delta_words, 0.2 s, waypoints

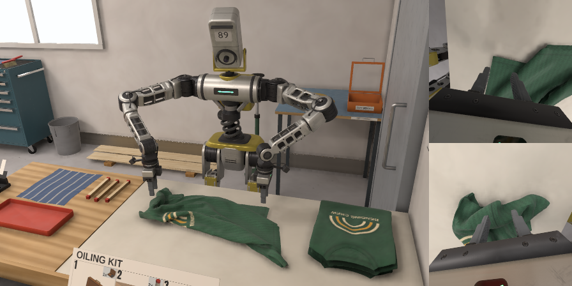R -303 850 1445, 0 100 0, 9 0 100, 47. L 177 857 1367, 0 100 0, -28 0 -96, 46. Base. Camera 1729, -2 40 92, 100 4 0

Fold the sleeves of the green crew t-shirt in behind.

R right 2 down 19 near 1 ccw 3 L down 16 ccw 1 B500500500
